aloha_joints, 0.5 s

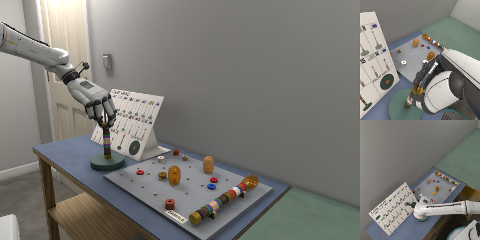R joints -49 5 99 -70 97 96, 516 283 180, 24 12 -96, 46 -89 0, 21, tips 21 45 176, 34 87 178, 9 87 178, -14 61 79, -31 59 72. Torso joints 328. Base. Camera 220 -689 429, 54 80 -24, 83 -56 0
[-0.853, 0.090, 1.724, -1.220, 1.690, 1.675, 0.15, 0.021, 0.045, 0.176, 0.034, 0.087, 0.178, 0.009, 0.087, 0.178, -0.014, 0.061, 0.079, -0.031, 0.059, 0.072, 0.328, 0.000, 0.000, 0.000]

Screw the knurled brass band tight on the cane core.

[-0.841, 0.356, 1.379, -1.396, 2.268, 1.736, 0.04, 0.021, 0.058, 0.172, 0.032, 0.081, 0.176, 0.008, 0.079, 0.175, -0.015, 0.061, 0.080, -0.030, 0.059, 0.072, 0.328, 0.000, 0.000, 0.000]
